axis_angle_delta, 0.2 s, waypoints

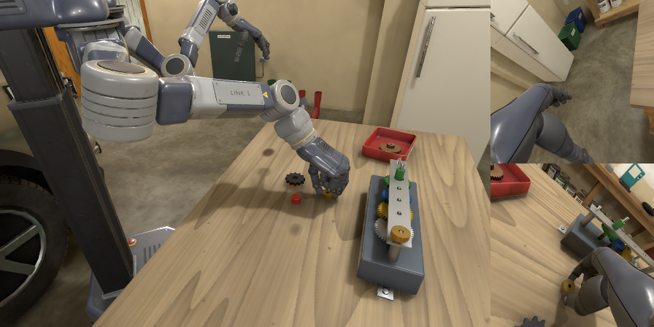R 497 -474 17, 1 -1 -100, 74 -68 2, 8, tips 15 31 124, 15 64 125, 7 44 67, -9 40 58, -21 40 53. L 542 133 186, 0 0 -100, -100 0 0, 96, tips 15 12 123, 21 -106 124, 4 -106 125, -13 -107 122, -28 -104 102. Base. Camera 174 -912 429, 25 81 -53, 95 -32 -5

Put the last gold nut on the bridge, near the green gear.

right position: 0.2 -0.1 2.1; gripper: 0.0; thumb: 0.1 1.4 -0.4; index: 0.3 -1.4 -0.5; middle: 0.0 0.0 -0.3; ring: 0.0 0.1 -0.1; little: 0.0 0.1 -0.1
left position: 0.0 0.0 0.0
base: 0.0 0.0 0.0
